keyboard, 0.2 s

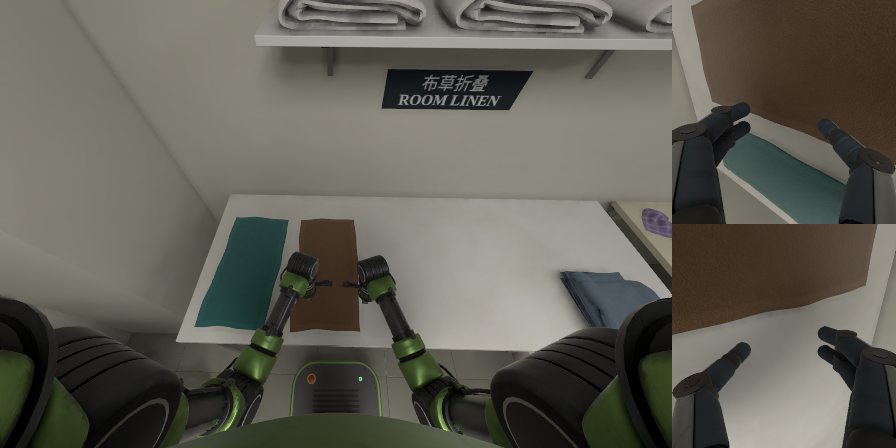R 110 871 336, 2 87 50, 4 -50 87, 75, tips 0 -47 146, 12 45 146, -12 45 147. L -94 871 346, 2 87 50, -4 50 -87, 75, tips 0 47 146, 12 -45 147, -12 -45 147. Base. Head 0 55. Camera 1802, 0 82 57, 100 0 0

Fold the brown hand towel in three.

B 8 21 -0.1
